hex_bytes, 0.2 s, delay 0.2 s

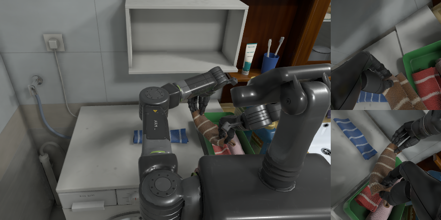R 253 651 734, 0 100 7, -39 -7 92, 7, tips 14 34 125, 21 55 126, 4 56 126, -13 50 122, -28 50 109. L 176 650 920, -4 99 -14, 38 -11 -92, 1, tips 17 -34 126, 23 -50 126, 4 -50 126, -13 -47 122, -27 -49 109. Base. Camera 786, 2 58 82, 100 -3 0

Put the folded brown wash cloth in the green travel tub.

7BE80286382E7CD90FFFF8008008008008008008008008008008008008008008009358008418627A9927FFF800800800800800800800800800800800800800800800800800800
